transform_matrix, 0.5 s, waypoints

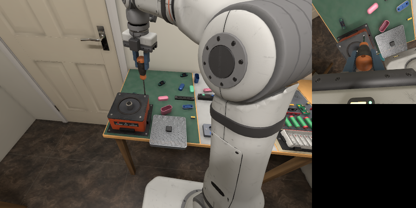R 472 282 273, 0 -1 -100, -30 -96 1, 31. Base. Head 8 48. Camera 2 161 579, 66 9 -74, 14 -99 0
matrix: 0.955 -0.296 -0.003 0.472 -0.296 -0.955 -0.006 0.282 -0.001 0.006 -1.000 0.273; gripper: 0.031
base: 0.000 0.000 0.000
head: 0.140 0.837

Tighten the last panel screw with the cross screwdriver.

matrix: 0.975 0.221 -0.002 0.472 0.221 -0.975 -0.001 0.281 -0.002 0.000 -1.000 0.264; gripper: 0.022
